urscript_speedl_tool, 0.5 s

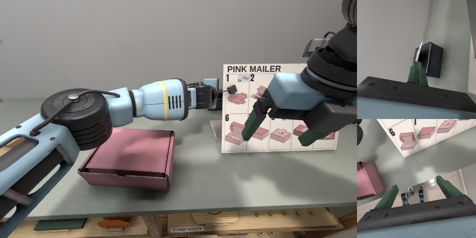R 192 179 182, 2 98 21, 99 1 -12, 100. L 175 252 537, 51 30 80, 2 93 -36, 0. Base. Camera 375, 0 60 80, 100 0 0

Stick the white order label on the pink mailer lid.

speedl(in_tool([0.000, 0.000, 0.000, 0.00, 0.00, 0.00]), a=5) # right
rq_move(24) # right
speedl(in_tool([-0.095, -0.060, -0.129, 0.17, 0.00, 0.11]), a=5) # left
rq_move(255) # left
set_base([0.000, 0.000, 0.000])
